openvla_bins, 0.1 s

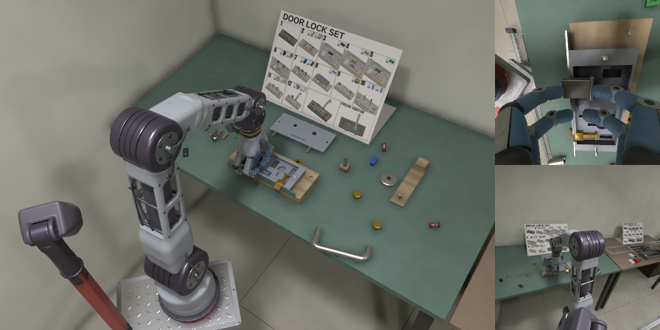R 22 8 1405, 9 67 74, 61 -62 49, 37, tips 18 -26 132, 18 28 131, -18 14 128, -18 -14 128. Base. Camera 1143, -10 -63 -77

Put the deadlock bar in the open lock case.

128 129 128 128 128 128 46 128 128 128 128 128 128 128 128 128 128 128 128 128 128 128
